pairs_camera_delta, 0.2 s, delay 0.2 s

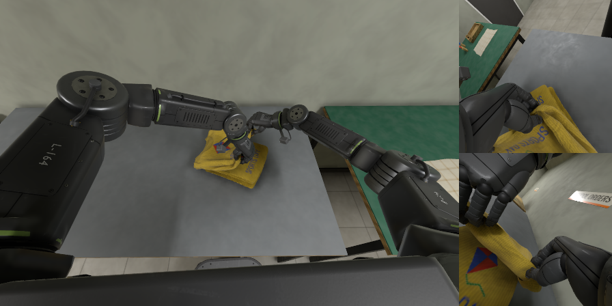R 85 -86 722, -32 38 87, -87 -49 -11, 0, tips 14 32 104, 18 45 106, 3 44 106, -11 38 102, -23 40 92. L 29 22 646, -34 41 85, -91 -37 -19, 2, tips 11 -36 103, 19 -51 105, 3 -51 105, -11 -47 103, -23 -47 91. Base. Head -3 55. Camera 685, 0 -57 -82

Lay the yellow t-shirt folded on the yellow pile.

R: position x=+20 y=+18 z=+11 rotation rx=-0.2 ry=-1.0 rz=+0.7 thumb thumb_x=+4 thumb_y=+39 thumb_z=-26 index index_x=-4 index_y=-28 index_z=-16 middle middle_x=+1 middle_y=-13 middle_z=-7 ring ring_x=+0 ring_y=+0 ring_z=+0 little little_x=+0 little_y=+0 little_z=+0 | L: position x=+20 y=+18 z=+11 rotation rx=+0.3 ry=-0.3 rz=+0.2 grip=-2 thumb thumb_x=+8 thumb_y=-34 thumb_z=-23 index index_x=-2 index_y=+22 index_z=-11 middle middle_x=+0 middle_y=+11 middle_z=-5 ring ring_x=+0 ring_y=+2 ring_z=-1 little little_x=+0 little_y=+0 little_z=+0 | base forward=+0 left=+0 turn_left=+0.0
